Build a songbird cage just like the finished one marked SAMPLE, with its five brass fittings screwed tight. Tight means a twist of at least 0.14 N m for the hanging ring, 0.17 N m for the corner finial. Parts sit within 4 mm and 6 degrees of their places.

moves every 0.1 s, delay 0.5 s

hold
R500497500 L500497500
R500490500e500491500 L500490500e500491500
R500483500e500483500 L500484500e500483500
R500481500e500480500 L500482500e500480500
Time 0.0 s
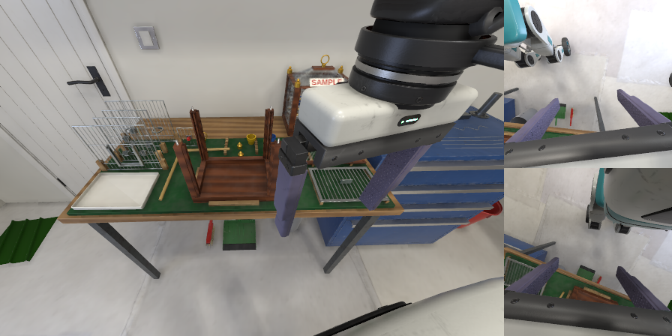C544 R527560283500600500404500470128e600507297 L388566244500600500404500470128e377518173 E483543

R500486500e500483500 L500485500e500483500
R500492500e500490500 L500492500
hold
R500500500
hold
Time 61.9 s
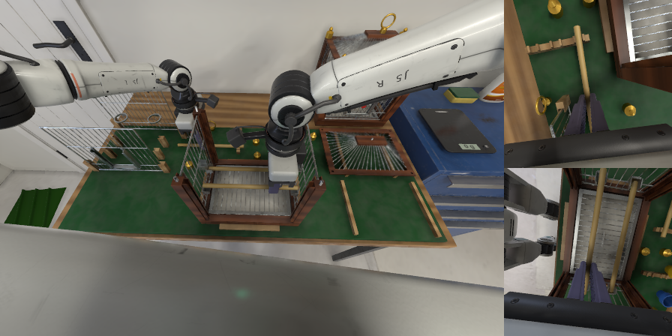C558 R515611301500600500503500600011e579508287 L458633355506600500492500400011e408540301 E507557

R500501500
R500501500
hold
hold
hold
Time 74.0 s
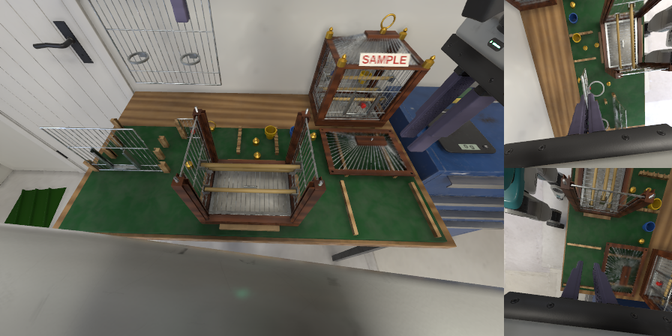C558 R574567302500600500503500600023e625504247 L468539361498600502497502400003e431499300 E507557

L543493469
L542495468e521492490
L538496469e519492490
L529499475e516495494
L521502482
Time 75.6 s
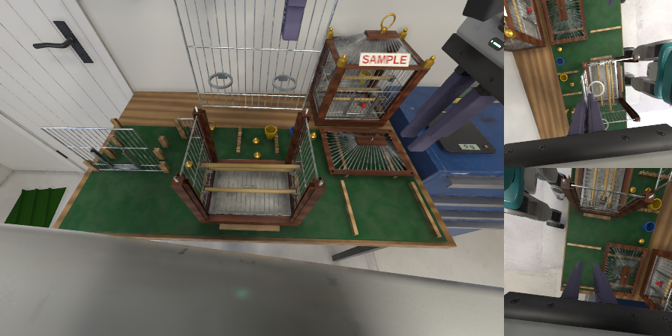C558 R574567302500600500503500600023e625504247 L516536333497600500498500400003e458493294 E507557

L503503500
L504503500500500500500
L500502499501499499500
L498502499500500497500
L497502500500500497500
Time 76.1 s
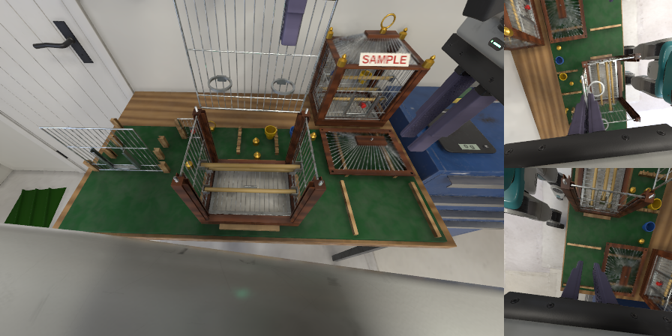C558 R574567302500600500503500600023e625504247 L516538333495600500497500400003e458494295 E507557

L498504500500500498500
L498505500
hold
L499501500
hold
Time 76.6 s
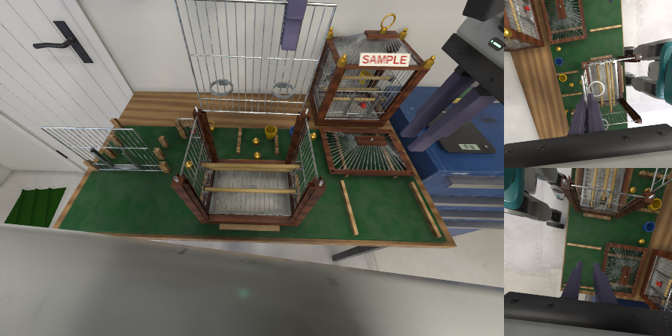C558 R574567302500600500503500600023e625504247 L516540332497600500497500400003e457495296 E507557

hold
hold
L499505500
L499513500
L499522500
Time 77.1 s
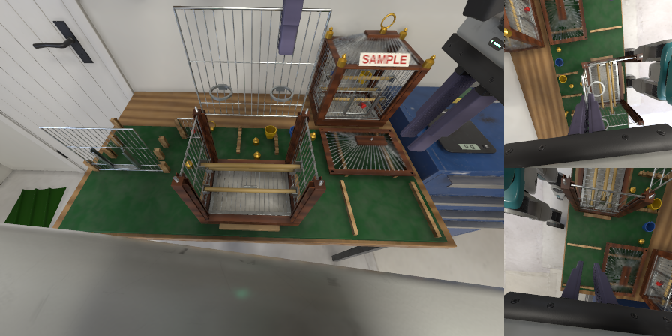C558 R574567302500600500503500600023e625504247 L515542332499600500497500400003e453495297 E507557

L499528500499500500500
L499532500
L499534500
L500534500500500501500
L500534500
L500533500
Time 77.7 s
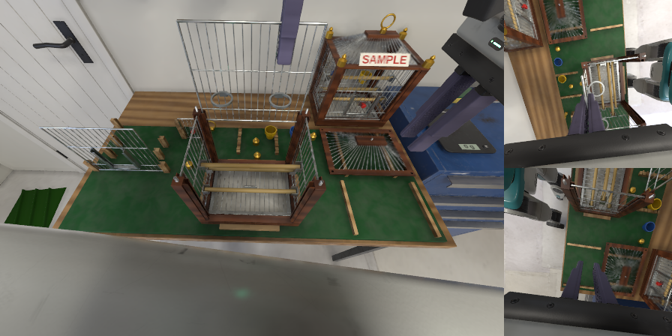C558 R574567302500600500503500600023e625504247 L515547333499600500497500400003e451497298 E507557

L499533500
L499534500
L499534500e498512504
L500531500
L500526499
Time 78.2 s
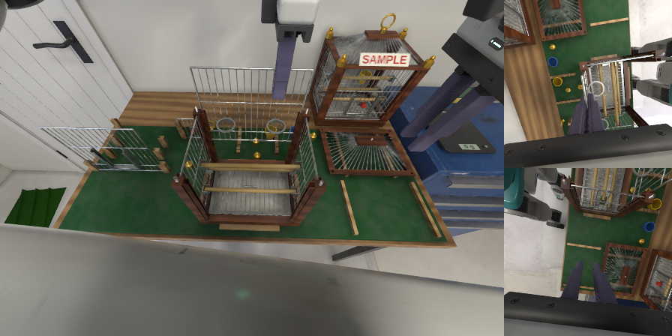C558 R574567302500600500503500600023e625504247 L515566333499600499497499400003e447505303 E507557

L500517499
L499510500
L499505500
L500504500500500500519
L500503500
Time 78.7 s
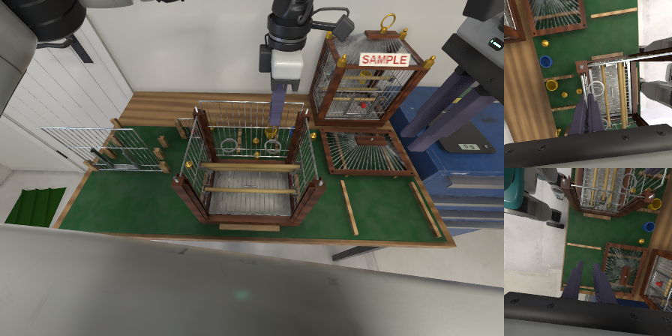C558 R574567302500600500503500600023e625504247 L515585333499600499497499400003e446513305 E507557

hold
hold
hold
hold
hold
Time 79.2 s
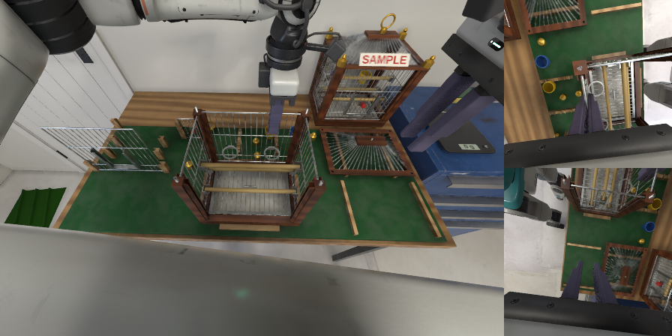C558 R574567302500600500503500600023e625504247 L515591333499600499497499400003e446516306 E507557

hold
L500488500
L500475500
L500464500
L500459500500501500534
L501458501500506501500
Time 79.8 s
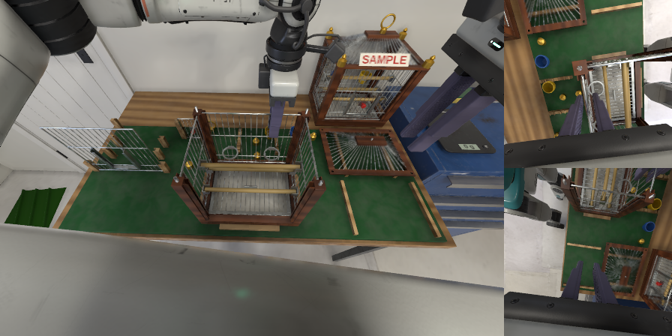C558 R574567302500600500503500600023e625504247 L515591333499600499497499400022e446516306 E507557

L502460502500512502500
L503463504500516502500
L503466505501518502500
L502474506501518502500
L501483508501518502500
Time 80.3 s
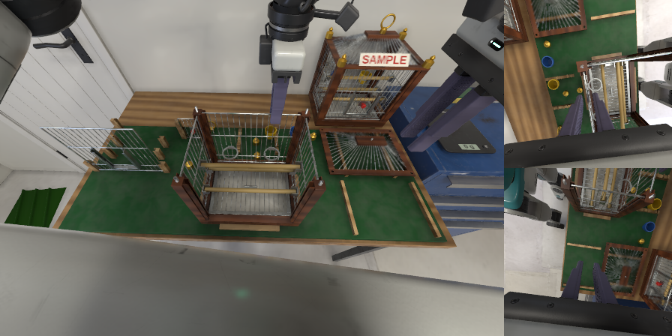C558 R574567302500600500503500600023e625504247 L515577333499600500497499400022e446510304 E507557

L500493511501518502500
L499500512502518502500
L499505513502518501500
L500507513502518501500
L500507513502518501500
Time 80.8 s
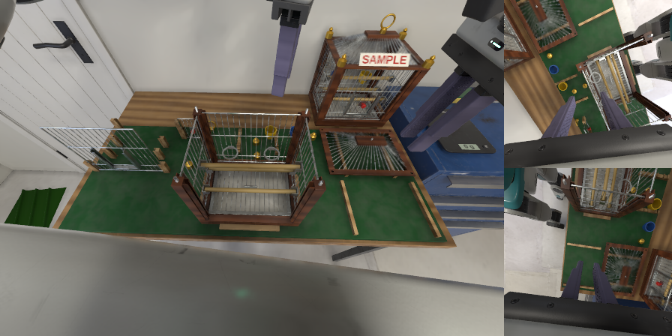C558 R574567302500600500503500600023e625504247 L516558335496600501468500405056e453503301 E507557

L499507513502518501500
L499507513502518501500
L499507513502518501500
L500507513502518502500
L500506514502518502500
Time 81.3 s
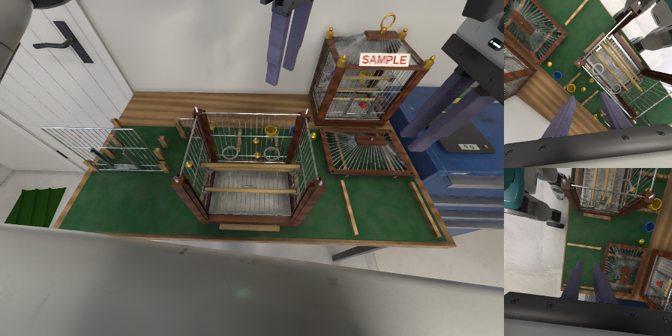C558 R574567302500600500503500600023e625504247 L516558341494600506438501422056e456504301 E507557

L500507513502518501500
L500508513502518501500
L499511513502518501500
L500515512502518501500
L500520511503518501500
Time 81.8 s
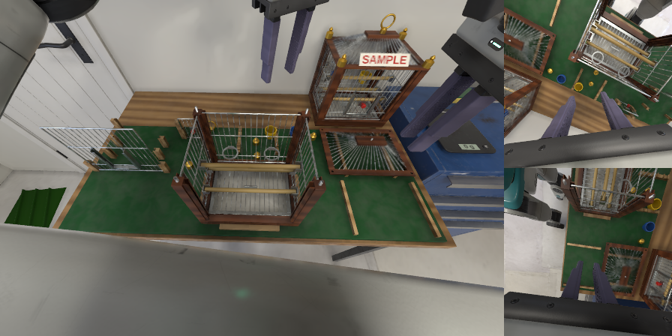C558 R574567302500600500503500600023e625504247 L515561348494599511415501447056e456507302 E507557

L501525511503518500500
L500530511502518500500
L501535510502518500500
L501541510502518499500e491518506
L501545509502518499500
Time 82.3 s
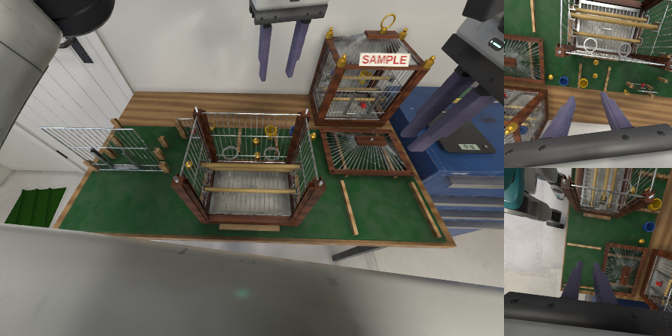C558 R574567302500600500503500600023e625504247 L515567355497599516402500480056e455511303 E507557

L501548509502518499500
L501550508502518499500
L502549508502517499500
L501545508502515500500
L501535506502512500500
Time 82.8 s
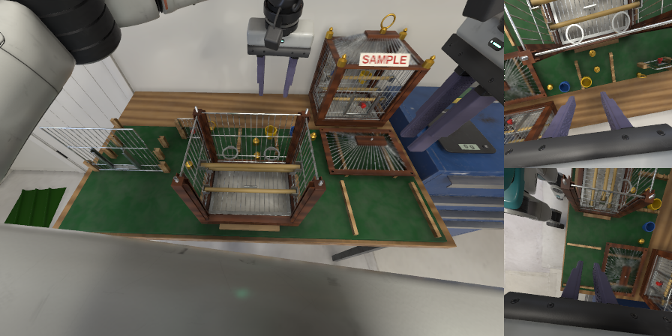C558 R574567302500600500503500600023e625504247 L516585361503598520401500514056e451519307 E507557

L501524503502509499500
L500512502
hold
L500500500
hold
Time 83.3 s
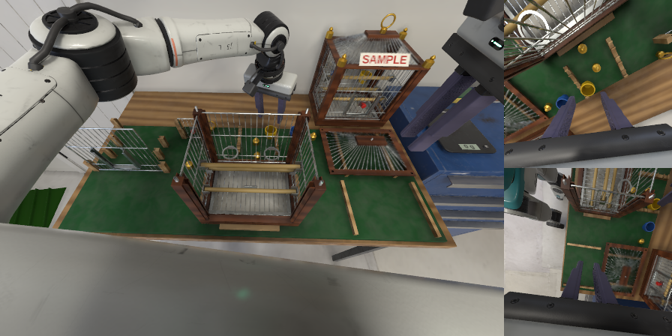C558 R574566302500600500503500600023e625504247 L516611366510597521411500545056e449534308 E507557

L500501501
L502511503
L504522504
L504525505
L503521505500500500484
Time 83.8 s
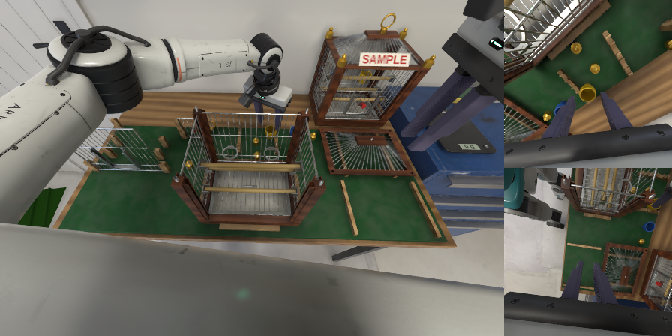C558 R574567302500600500503500600023e625504247 L516617366513597521415500552056e448538308 E507557

L502512503
L501504501
hold
hold
hold
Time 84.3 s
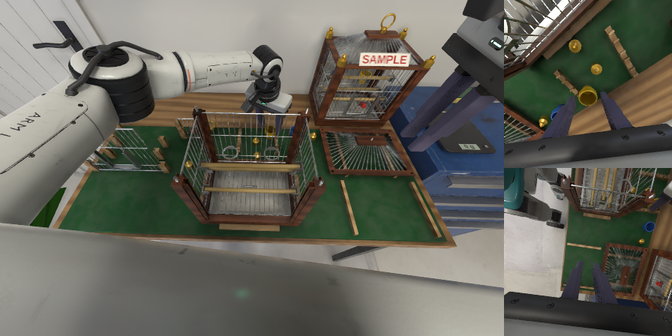C558 R574567302500600500503500600023e625504247 L517625368513597521415500552056e452543307 E507557

L500501500500500500496
hold
hold
L500490499
L500477498
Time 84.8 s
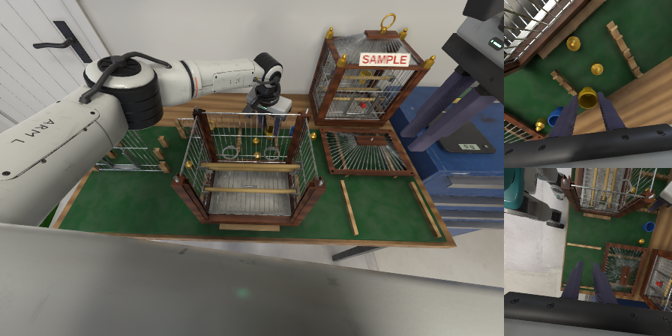C558 R574567302500600500503500600023e625504247 L518628369513597521415500552043e454545307 E507557

L500464495500499500500
L499457490500498500500
L499452486500497500500
L499451485499497500500
L499451485499497501500
L499451485499497501500
L499450486499497500500
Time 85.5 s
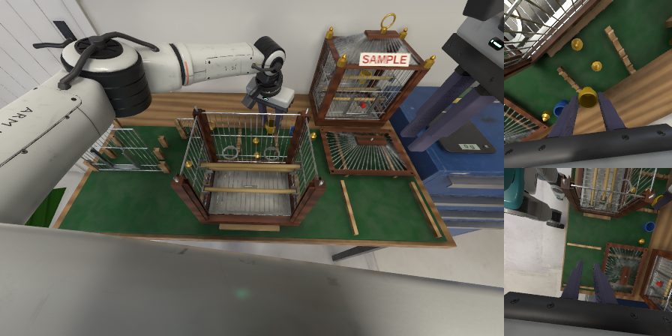C558 R574567302500600500503500600023e625504247 L518617367513597522414500551043e451539308 E507557

L499450486499497500500
L499451484500497500500
L499453481500496500500
L498458475499493500500e496472492
L498466467499490500500
